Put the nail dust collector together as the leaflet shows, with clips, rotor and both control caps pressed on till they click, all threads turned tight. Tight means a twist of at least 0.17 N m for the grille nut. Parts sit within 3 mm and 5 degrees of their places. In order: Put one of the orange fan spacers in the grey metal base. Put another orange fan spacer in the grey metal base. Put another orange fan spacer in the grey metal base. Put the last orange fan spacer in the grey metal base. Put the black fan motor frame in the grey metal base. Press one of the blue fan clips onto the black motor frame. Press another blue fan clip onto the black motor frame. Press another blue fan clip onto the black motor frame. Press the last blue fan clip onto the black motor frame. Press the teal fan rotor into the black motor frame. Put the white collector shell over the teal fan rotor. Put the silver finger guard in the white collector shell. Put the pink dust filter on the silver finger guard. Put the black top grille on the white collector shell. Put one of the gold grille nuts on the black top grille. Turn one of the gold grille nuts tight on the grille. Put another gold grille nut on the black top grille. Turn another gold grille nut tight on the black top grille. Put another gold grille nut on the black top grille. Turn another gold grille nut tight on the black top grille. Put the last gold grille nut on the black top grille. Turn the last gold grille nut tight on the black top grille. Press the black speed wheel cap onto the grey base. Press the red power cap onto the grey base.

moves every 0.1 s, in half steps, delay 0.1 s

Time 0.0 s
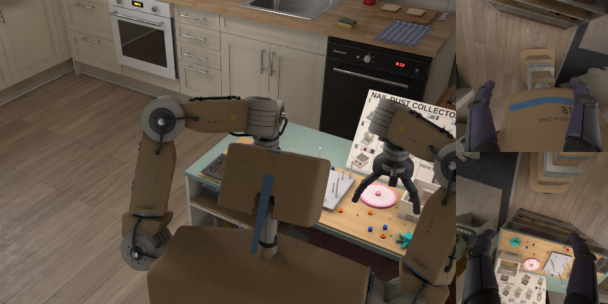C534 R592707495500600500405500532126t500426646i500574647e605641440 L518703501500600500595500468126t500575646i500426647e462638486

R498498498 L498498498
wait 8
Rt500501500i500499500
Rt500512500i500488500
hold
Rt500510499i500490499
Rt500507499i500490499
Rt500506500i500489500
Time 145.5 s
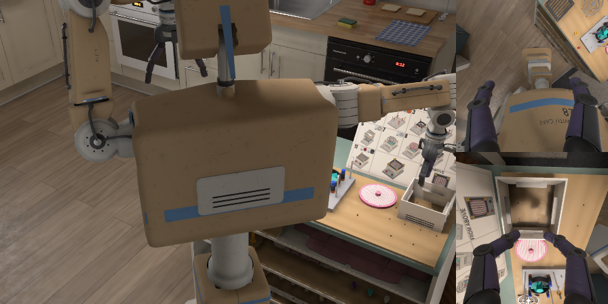C534 R652750576499600500444499417040t500471646i500528646e632650535 L462647556500600500597500523126t500575646i500426647e422581512

R516508488500498500500
R504504494
hold
hold
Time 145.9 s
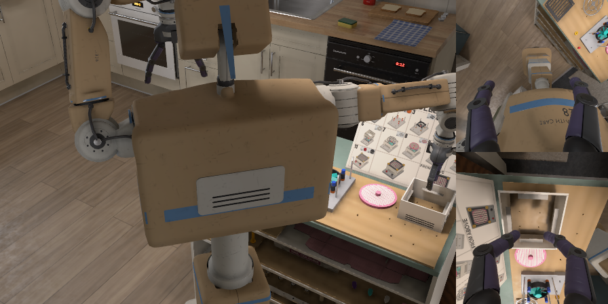C534 R656752574499600499446499416040t500471646i500528646e632651535 L461647556500600500597500523126t500575646i500426647e422581512

Ri500501500
Rt500489502i500512502
Rt500462501i500537501
Rt500442490i500557492
Rt500445481i500556483
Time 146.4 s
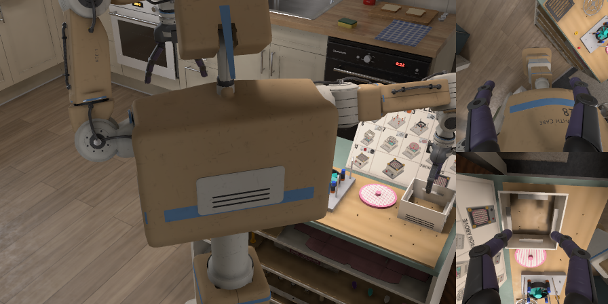C534 R656752574499600499445499416088t500446649i500551649e632651535 L461647556500600500597500523126t500575646i500426647e422581512

Rt500464480i500541480
hold
Rt500492494
Rt500496495
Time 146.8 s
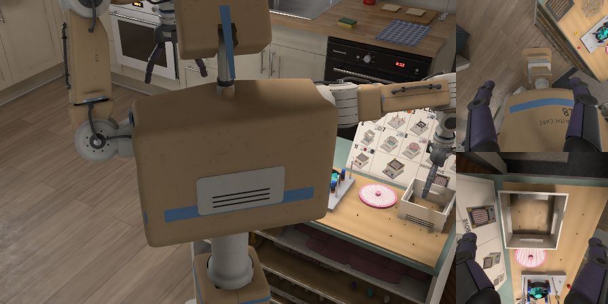C534 R656752574499600499445499416126t500401630i500601630e632651535 L461647556500600500597500523126t500575646i500426647e422581512

Rt500502500i500499500
R498508496t500511509i500487508
R498526496t500512510i500487509
R498542496t500501500i500498501
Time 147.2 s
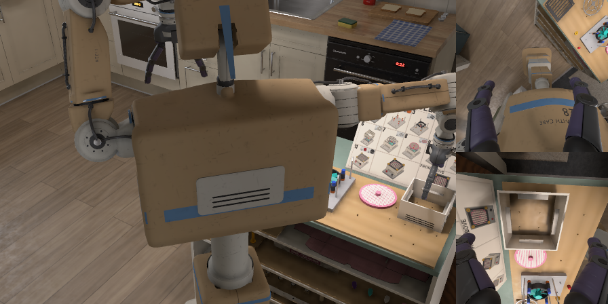C534 R656754574499600499445499416126t500406633i500595633e631651535 L461647556500600500597500523126t500575646i500426647e422581512

R496550496t500506503i500489505
R496542496t500501501i500496502
R498528496t500510507i500482509
R498512496t500518509i500469511
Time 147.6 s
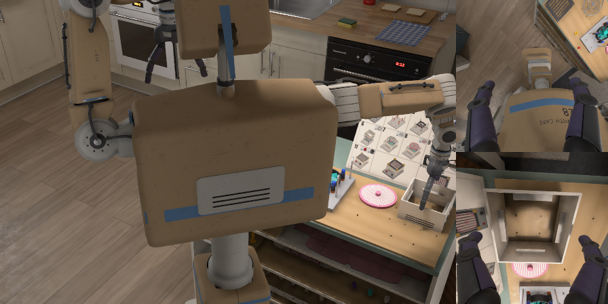C534 R656764573499600499445499416126t500411636i500586638e629656540 L461647556500600500597500523126t500575646i500426647e422581512

R498502496502498498500t500526510i500457511
Rt500494497i500513494
R498496498t500491496i500512495
Rt500503502i500478505
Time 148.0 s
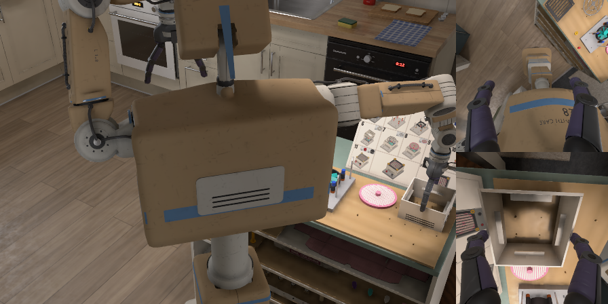C534 R656765573500600500446499416126t500418641i500576644e629657541 L461647556500600500597500523126t500575646i500426647e422581512

Rt500519508i500453508
Rt500532510i500440501
Rt500531509
Rt500533510
